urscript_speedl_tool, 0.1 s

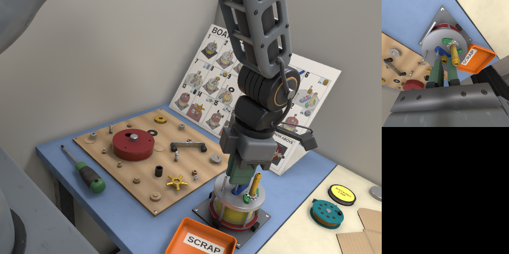R 145 352 427, -1 100 0, 15 0 -99, 12. Base. Camera 455, 8 52 85, 99 -15 0

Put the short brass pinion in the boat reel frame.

speedl(in_tool([-0.001, -0.004, -0.001, 0.00, 0.00, 0.00]), a=5)
rq_move(182)
set_base([0.000, 0.000, 0.00])
